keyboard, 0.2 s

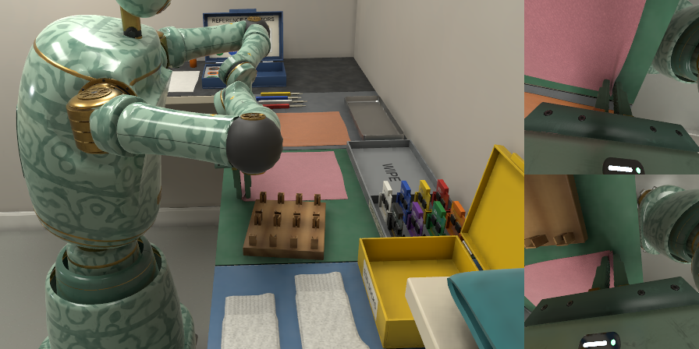R -53 582 1045, 4 100 0, -100 4 -1, 8. L -57 582 1257, 4 100 1, -100 4 0, 9. Base. Camera 595, -1 46 89, 100 2 0

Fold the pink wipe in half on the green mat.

R> d3 s1 x1 L> d2 x2
